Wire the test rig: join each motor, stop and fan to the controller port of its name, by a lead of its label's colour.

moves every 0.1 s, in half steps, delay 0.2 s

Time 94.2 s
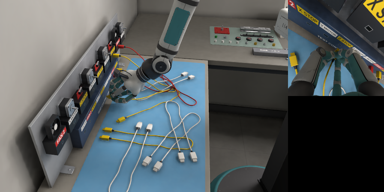C536 R469657470425565510534525591005t500491642i508498641m506508643r497513644l489491644e556522460

R492498501500500502500
R486498502500502502500
R486498502
R490496501
R496498502
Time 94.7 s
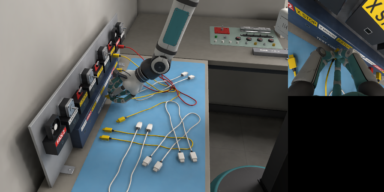C536 R467657470425565510534525591005t500491642i508498641m506508643r497513644l489491644e556523460

R496498502
R492498503i481506485
R490498503
hold
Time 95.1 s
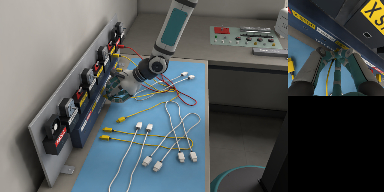C536 R466657470425565510534525590005t500491642i508498641m506508643r497513644l489491644e556524460

R492498501
hold
hold
hold
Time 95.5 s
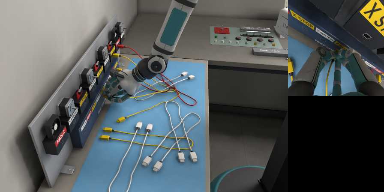C536 R465657470425565510534525590005t500492642i508498641m506508643r497513644l489491644e556524460

hold
Rt500516488i476507480m484478477r514472475l528517475
R490498501t500522481i469510469m479472466r518466464l535520463
R486498502t500523480i468510467m478471464r519465462l536520461
R479498504t500523481
R473498503l536520462
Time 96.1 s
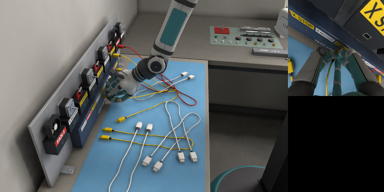C536 R465657470425565510535525590005t500492641i507498641m506508642r497513644l489491644e556524460

R467498504
R470496503
hold
hold
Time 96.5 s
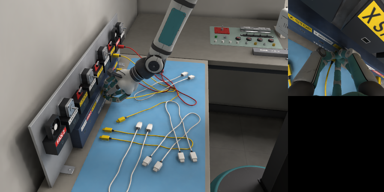C536 R462657471425565510534525590004t500493641i507499641m505508642r498513643l490491643e555525460

R484498502
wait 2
R490498501t500518486i474508475m482474472r516469470l531518470
R494498501t500513490i479506482m485479480r512474478l525516478
R496498502t500508495i486504490m489485488r508479486l519513486
R498498500502500502500t500506497i489503493m491488491r506482489l516512489
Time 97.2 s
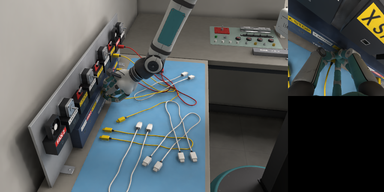C536 R462657471425565510534525590004t500493641i507499641m505508642r498513644l490491643e555525460

R498498500503500512500t500504498i491502495m493490493r504484491l513511491
R500500500503500525500t500492505i510496506m504506504r495501503l495502503
R500500500505500531500r494501502l494503503
R502502500505498531500t500492504i509497504m504507503r493502503l493503503
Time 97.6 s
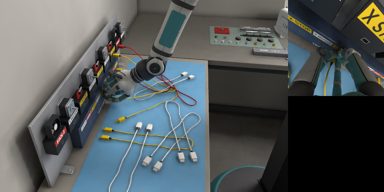C536 R462657470421560511533526591006t500491643i508497642m506508643r497514644l489490644e555526460

R506498501505498529500t500492501i511496503m504507501r491504501l491503501
R508494501503500527500t500489500i516495502m506508500r488506500l488502499
R508496499t500491500i517495502r488506499l488502499
R506498501501500506500t500495500i515495502r491504499l491501499
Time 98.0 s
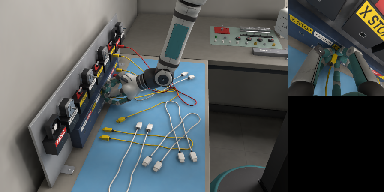C536 R463656470410542512526529592024t500480647i516495645m511516646r489519647l480492648e554533460

R506500501501500506500t500499500i511496502r496502500l499499500
R510504499501500508500r503499500l503498500
R516506498503500510500r505498500l504499500
R523510497503502512500t500502500i502499500m499499500r502501500l501499500
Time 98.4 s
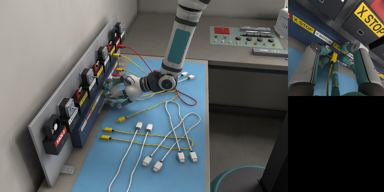C536 R464656470407536513524530592039t500474647i529490646m515521646r480523646l471493647e553536460

R523512497502502514500t500503500i495502499m498498500r502498500l503500500
R518510498504500517500i494502499r503497500l504501500
R514508500505500513500
R510506499501500508500i495502500r502497500
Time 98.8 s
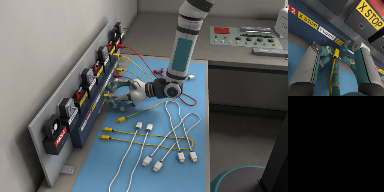C536 R468658469405526514522530593035t500476647i531490647m514520646r483522647l475492647e553542459

Ri496502500
R504500500500500502500i496502500
Rt500502499i498501499m499498499r502498499l503501499
Rt500501500i497500500m500499500r501500500l501500500
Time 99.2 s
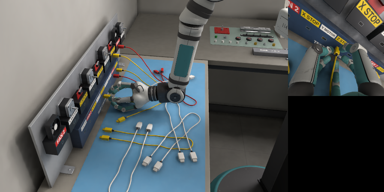C536 R469659469403521515521530593030t500477647i525492647m513519646r486519647l478493646e553547459

Rt500501500i499500500r501499500l501500500
Rt500504501i496501501m498497501r502497501l503501501
Ri496501500r502496500l504501500
Rt500505500i495502500m497496500r503496500l505502500
Rt500506500i495502500m496495500r503495500l505502500
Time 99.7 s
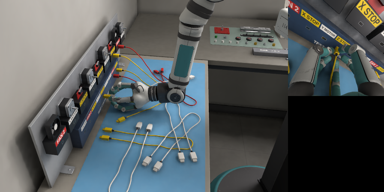C536 R469659469403521515521530593025t500480647i521493647m512517647r488517647l480494647e553547459

Rt500506500i495502500m497495500r503496500l505502500
Rt500505500i495502500m497495500r503495500l505502500
Rt500506500i494502500m496495500r504495500l506502500
Rt500506500i495502500m496495500r504495500l506502500
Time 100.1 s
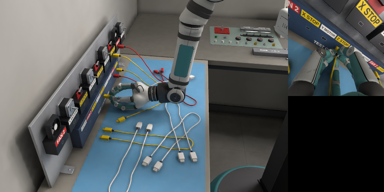C536 R469659469403521515521530593013t500487647i516495647m509512647r491512647l486496647e553547459

Rt500506499i494502499m496495499r504495499l506502499
Rt500507499i493502499m495493501r505493501l509502501
R500498500t500508499i492502501m494493500r506492500l509502500
Rt500509499i491503501m494492498r507491498l511503498
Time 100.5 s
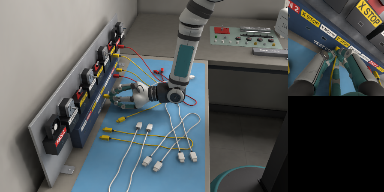C536 R469659469403521515521530593005t500491648i512496648m507509649r493509649l489497649e553547459

R496498502i489503498m495492496r507490495
Ri488503496
Rt500513493i483505491m491488493r510486492l516504492
R494496501
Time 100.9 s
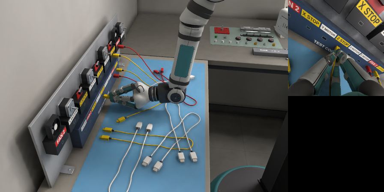C536 R470659469403521515521530593001t500493651i511497652m505507651r494509652l491498651e553547459

R492496501
R488496503
R481494504t500513494
R473492505
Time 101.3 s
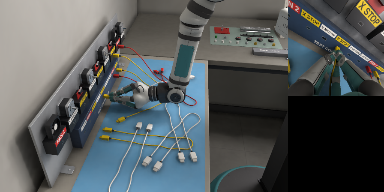C536 R469659469403521515521530593001t500493650i510498651m504507651r494509652l491499651e553547459

R467492506
R463494506
R463492506
R465492508
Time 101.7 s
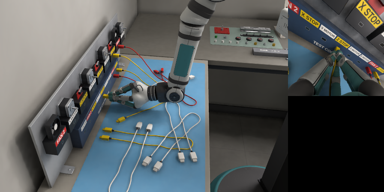C536 R469659469403521515521530593001t500494650i510498651m504507651r493509652l491499651e553547459

hold
R465496506
hold
hold
hold
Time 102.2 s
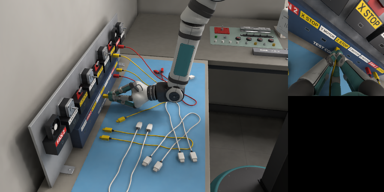C536 R468659469403522515521530593001t500494650i510498651m503507651r493509652l491499651e553547459

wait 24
R479498504
R492498501
R498498500
R502498500t500512494l515503493
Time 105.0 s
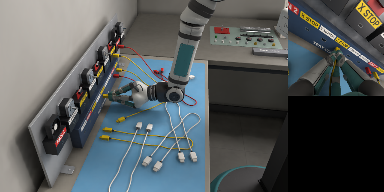C536 R469659469403521515521530593001t500494650i510498651m504507651r493509652l491499651e553547458

R502498500t500504496i492501495m497494496r506492495l508501496
R502498502t500490498i508496498m506506498r497504497l494496498
Rt500483497i516494496m512514496r489514497l483493496
Rt500479499i515495495m513516495r489514494l480492495
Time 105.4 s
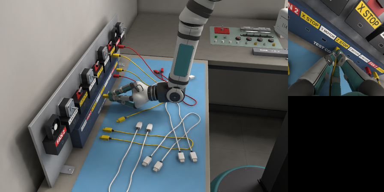C536 R469659469403521515521530593002t500493650i511497652m505507651r494509652l491499651e553546458

Rt500487498m510513497r492511496l485495496
Rt500494499m505507500r496505498l492497499
Rr499502500l498499500
Rm500501501
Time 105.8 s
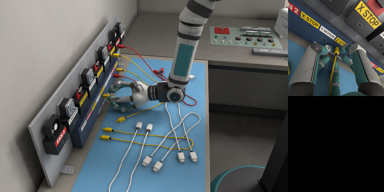C536 R469658469403521515521530593038t500473647i525492647m516521646r484522646l474492646e553546459

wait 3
R504498500
R506496499
R510494499
R516490500
R523484497500502500500t500498500i502499500m501501500r499501500l499500500
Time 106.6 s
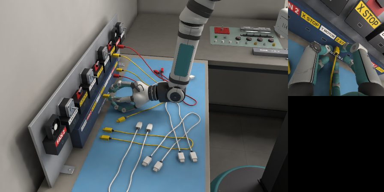C536 R470658469403521515521530593040t500472647i526492647m517523647r484523646l473491646e553546458

R534474488502506498500t500495500i504498500m502503500r497504500l496499500
R541464479506514497500t500496500
R540468468510528497500i503499500
R535476462514542500500
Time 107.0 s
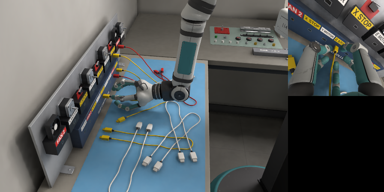C536 R475654467404522518524529593045t500469647i529490647m518524647r482525646l471491646e553539454

R529484459514550502500
R525488461512552503500
R522492464506554505500
R520496466499558506500
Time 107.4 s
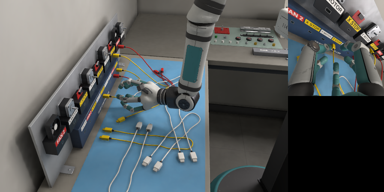C536 R482650461412520543547522586048t500468647i531490647m519526647r481527646l469490646e554537437

R518496466491562507500
R516498468481566508500
R514498467473566507500
R514500469465562504500
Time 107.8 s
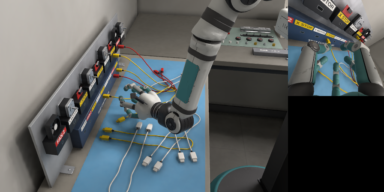C536 R486649454436517575577524560049t500468647i531490647m519526647r481527646l469490646e559542420

R511500471462560502500
R509502475458558499500
R511506475454554497500
R511508473452552494500
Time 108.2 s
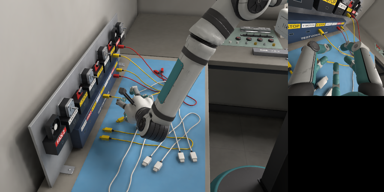C536 R490649448475535590593535512049t500468647i531490647m519526647r481527646l469490646e560545416

R511514473455546493500
R510524479462534494500
R508528487474522495500
R505516494488512499500
